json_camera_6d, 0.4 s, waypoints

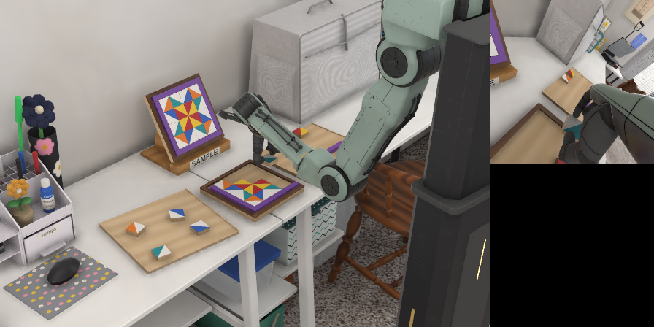R 68 -11 2331, -1 85 53, 62 -41 67, 20, tips 23 29 129, 23 82 131, 8 53 77, -13 51 68. Base. Camera 1283, 1 -85 -53
{"arm": {"position": [0.068, -0.011, 2.331], "rotation": [-0.783, -0.333, 0.526, 0.623, -0.411, 0.666], "gripper": 0.020, "thumb": [0.023, 0.029, 0.129], "index": [0.023, 0.082, 0.131], "middle": [0.008, 0.053, 0.077], "ring": [-0.013, 0.051, 0.068]}, "base": [0.000, 0.000, 0.000]}

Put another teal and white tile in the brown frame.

{"arm": {"position": [-0.020, 0.019, 2.309], "rotation": [-0.745, -0.358, 0.563, 0.667, -0.389, 0.635], "gripper": 0.004, "thumb": [0.023, 0.032, 0.128], "index": [0.023, 0.077, 0.129], "middle": [0.008, 0.053, 0.076], "ring": [-0.013, 0.051, 0.068]}, "base": [0.000, 0.000, 0.000]}
